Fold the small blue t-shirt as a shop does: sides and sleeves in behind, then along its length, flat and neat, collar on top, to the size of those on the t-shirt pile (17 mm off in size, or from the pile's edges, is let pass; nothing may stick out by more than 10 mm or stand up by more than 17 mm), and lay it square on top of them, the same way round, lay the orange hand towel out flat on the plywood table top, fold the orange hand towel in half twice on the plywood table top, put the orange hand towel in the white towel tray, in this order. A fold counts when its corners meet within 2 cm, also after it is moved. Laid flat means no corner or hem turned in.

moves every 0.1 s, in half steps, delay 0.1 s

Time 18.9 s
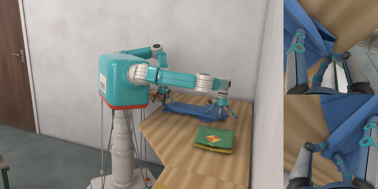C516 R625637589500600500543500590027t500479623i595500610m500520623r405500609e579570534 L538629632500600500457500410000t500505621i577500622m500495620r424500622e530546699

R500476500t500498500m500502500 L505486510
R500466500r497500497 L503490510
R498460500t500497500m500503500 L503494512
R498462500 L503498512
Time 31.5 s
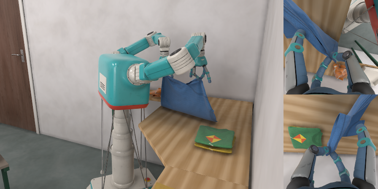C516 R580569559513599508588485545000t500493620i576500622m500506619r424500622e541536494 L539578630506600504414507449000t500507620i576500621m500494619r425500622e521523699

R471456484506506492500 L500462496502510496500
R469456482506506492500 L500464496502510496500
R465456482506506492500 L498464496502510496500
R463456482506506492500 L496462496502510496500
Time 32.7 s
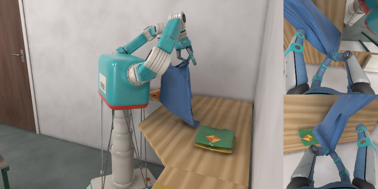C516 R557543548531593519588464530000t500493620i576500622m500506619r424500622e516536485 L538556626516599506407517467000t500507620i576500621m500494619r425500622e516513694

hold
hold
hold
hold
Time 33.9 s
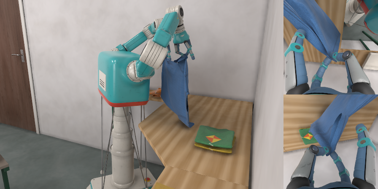C516 R556534548532593519588463529000t500493620i576500622m500506619r424500622e511525485 L537548626516598506407517467000t500507620i576500621m500494619r425500622e517507693

R498454500e488450501 L500454500e504468498
R500458500e484452501 L498460500e502468500
R500458500e486454501 L498460500e502468498
R498460500e488456501 L500460500e502470498
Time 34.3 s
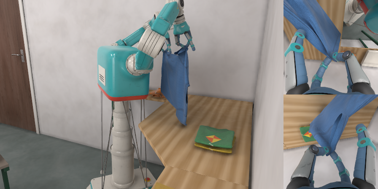C516 R556525548532593519588463529000t500493620i576500622m500506619r424500622e510516486 L538539626516598506407517467000t500507620i576500621m500494619r425500622e517502693

R498462500e488458499 L500462500e504470498
R500458500e488454501 L498458500e504468498
R500458500e486452501 L498458500e504468500
R500464500e480452501 L500464500e504470500
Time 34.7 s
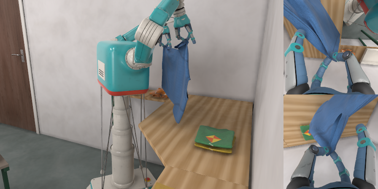C516 R556515548532593519588463529000t500493620i576500622m500506619r424500622e507504486 L538529626516598506407517468000t500507620i576500621m500494619r425500622e518493693

R500476500e476460501 L500478500e506480500
Re482478501 Le506494500
hold
hold
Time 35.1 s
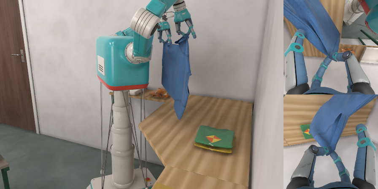C516 R556512548532593519588463529000t500493620i576500622m500506619r424500622e503498486 L538526626516598506407517467000t500507620i576500621m500494619r425500622e519491693

hold
hold
hold
hold
hold
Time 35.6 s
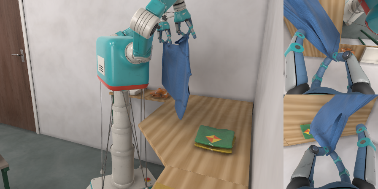C516 R556512548532593519588463529000t500493620i576500622m500506619r424500622e503499486 L538526626516598506407517468000t500507620i576500621m500494619r425500622e519491693

hold
R498498500
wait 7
R498498502 L498498504
R496498506 L496498508e493490510
R495502512 L493500512e489484515
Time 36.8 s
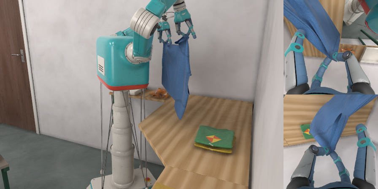C516 R556512548532593519588463529000t500493620i576500622m500506619r424500622e503498486 L538526627516598506407517468000t500507620i576500621m500494619r425500622e518490694

R495504514500498500500 L493502514e489486517
R497506516 L495506516500498500500e491490518
R497508516 L495506516e491490518
R497510514 L495508514e491490516
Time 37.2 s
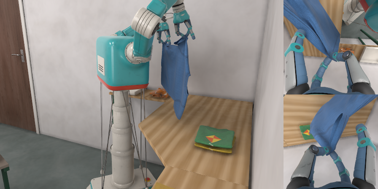C516 R556513551532593520588463530000t500493620i576500622m500506619r424500622e505498486 L537527629516598506407518467000t500507620i576500621m500494619r425500622e517488697

R499510514500498500500 L493508512e491492516
R499510512 L493510510500498500500e495498514
R501512512 L497512510
R505514512 L499514510
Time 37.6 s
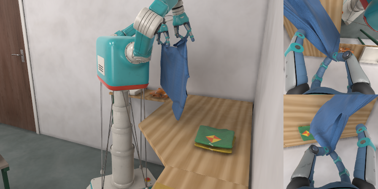C516 R555516554532593520588463531000t500493620i576500622m500506619r424500622e507498486 L536530632516598506408517466000t500507620i576500621m500494619r425500622e515487701

R507516512500498500500 L500514508
R513518515498498502500 L502516506500498500500
R519520517498498504500 L502520506
R527524520498498504500 L506522506500498500500
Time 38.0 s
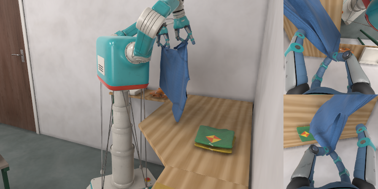C516 R558521557531593519588465532000t500493620i576500622m500506619r424500622e514499487 L536534634516598507408517465000t500507620i576500621m500494619r425500622e516489702

R535526520496498504500 L508524508
R539528522496498504500 L508526508500498500500
R543530522496498506500 L512528509
R545532525496498506500 L512530507500498500500
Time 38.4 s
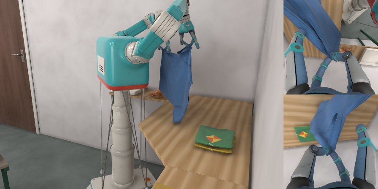C516 R564526561528594517588468534000t500493620i576500622m500506619r424500622e527502489 L537539636516598507408517464000t500507620i576500621m500494619r425500622e517491704

R545534525496498504500 L512532509500498500500
R545534525496498504500 L512532509500498500500
R545532525496498504500 L514532509
R545534523 L514532509498498498500
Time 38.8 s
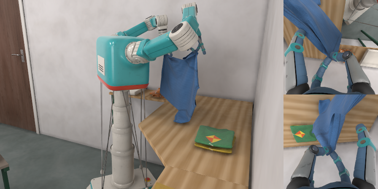C516 R576535567523596515589473537000t500493620i576500622m500506619r424500622e548514496 L541547638516599507409517462000t500507620i576500621m500494619r425500622e519497706

R543536520498498502500 L515534511
R539534520 L515532511500496500500
R539532520498498498500 L517534513
R539536518498498498500 L523536515500498498500
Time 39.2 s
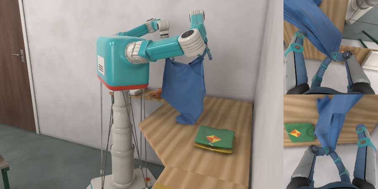C516 R585543572521597513589475538000t500493620i576500622m500506619r424500622e556520501 L544555640516599507410517460000t500507620i576500621m500494619r425500622e521501708

R539536520498496498500 L527536518498498496500
R539536520 L529536518498496496500
R539540518 L533538518498496496500
R541540518500498500500 L537540520498498496500
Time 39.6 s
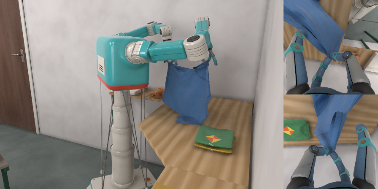C516 R594551576522597513588475540000t500493620i576500622m500506619r424500622e561526506 L551563644518598506411519458000t500507620i576500621m500494619r425500622e522507711

R541540518498496498500 L537540522500498496500
R541540520498496498500 L539540522500498494500
R539538518498496498500 L539540520498498494500
R539538518 L537538520498498494500
